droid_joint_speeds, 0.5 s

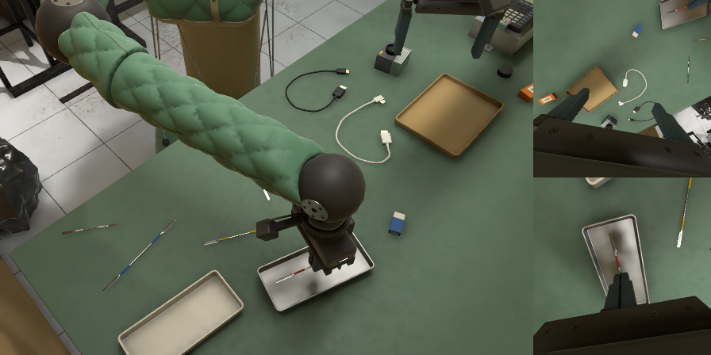R joints 93 -11 -94 50 -84 88 -59, 881 319 40, 0 0 -100, -87 -49 0, 2. L joints 144 73 -125 113 110 -100 38, 617 485 270, 0 0 -100, 0 -100 0, 110. Torso joints 491. Camera 1236 263 743, -59 -4 -80, -7 100 0

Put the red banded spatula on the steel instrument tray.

[-0.04, -0.01, -0.03, -0.01, -0.02, -0.03, 0.00, 1.00, 0.00, 0.00, 0.00, 0.00, 0.00, 0.00, 0.00, 0.00, 0.000]
